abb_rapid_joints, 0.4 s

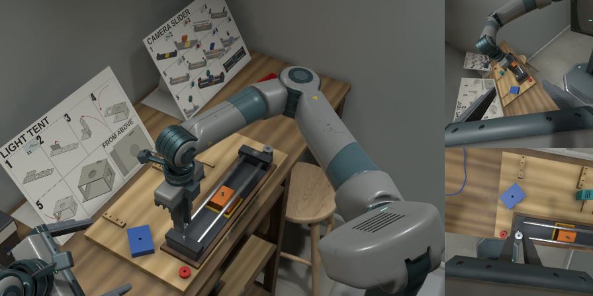R joints 93 51 -88 119 -86 93 74, 525 -253 940, 0 0 -100, -11 -99 0, 21. L joints 72 29 -36 110 -74 88 -47, 528 18 1153, -8 -78 -62, -81 41 -41, 128. Torso joints 648. Base. Camera 92 439 1983, 31 -65 -70, -90 -43 0
T_ROB_R: MoveAbsJ [93.4,51.0,-88.1,119.2,-86.5,93.0,74.3], vmax, fine, tool0;
T_ROB_R: g_MoveTo 20.7;
T_ROB_L: MoveAbsJ [72.1,28.6,-35.9,109.8,-73.9,88.3,-47.5], vmax, fine, tool0;
T_ROB_L: g_MoveTo 128.0;
Set_torso [647.7];
Set_base [0.0,0.0,0.0];

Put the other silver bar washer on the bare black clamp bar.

T_ROB_R: MoveAbsJ [92.9,51.0,-88.1,119.5,-86.6,92.7,74.7], vmax, fine, tool0;
T_ROB_R: g_MoveTo 0.4;
